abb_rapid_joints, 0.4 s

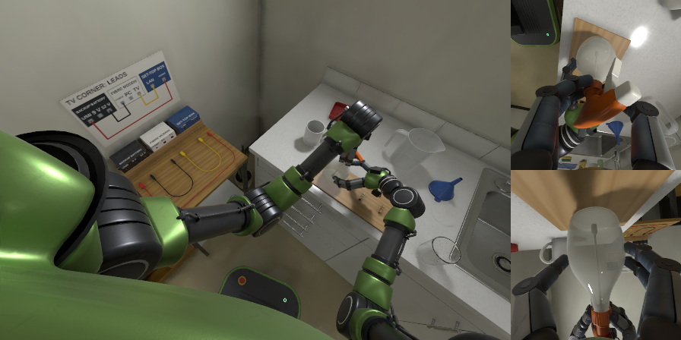R joints 11 4 99 48 -54 -162, 604 -131 82, 23 83 -51, -96 27 1, 76, tips 0 -47 145, 12 46 147, -12 47 146. L joints -33 34 90 -11 -84 -153, 609 -114 170, -1 -14 -99, 99 -10 0, 16, tips 0 16 144, 12 -12 145, -12 -21 146. Torso joints 692. Base. Camera 97 24 773, 48 20 -85, 37 -93 0
T_ROB_R: MoveAbsJ [10.6,4.3,99.4,47.6,-53.9,-161.8], vmax, fine, tool0;
T_ROB_R: g_MoveTo 76.1;
T_ROB_R: Set_thumb [0.0,-46.5,144.8];
T_ROB_R: Set_index [11.5,46.2,147.0];
T_ROB_R: Set_middle [-11.5,47.0,146.5];
T_ROB_L: MoveAbsJ [-32.7,33.6,90.3,-11.3,-84.3,-153.0], vmax, fine, tool0;
T_ROB_L: g_MoveTo 15.6;
T_ROB_L: Set_thumb [0.0,15.8,143.6];
T_ROB_L: Set_index [11.5,-12.4,144.9];
T_ROB_L: Set_middle [-11.5,-21.3,146.2];
Set_torso [691.9];
Set_base [0.0,0.0,0.0];

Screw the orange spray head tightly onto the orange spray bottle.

T_ROB_R: MoveAbsJ [11.3,5.9,98.0,49.8,-56.9,-165.1], vmax, fine, tool0;
T_ROB_R: g_MoveTo 57.2;
T_ROB_R: Set_thumb [0.0,-24.2,142.8];
T_ROB_R: Set_index [11.5,32.4,145.9];
T_ROB_R: Set_middle [-11.5,28.1,145.4];
T_ROB_L: MoveAbsJ [-31.8,33.4,90.6,-7.4,-83.3,-156.5], vmax, fine, tool0;
T_ROB_L: g_MoveTo 1.0;
T_ROB_L: Set_thumb [0.0,-17.6,124.2];
T_ROB_L: Set_index [11.5,8.0,135.2];
T_ROB_L: Set_middle [-11.5,17.7,124.2];
Set_base [0.1,0.0,0.0];
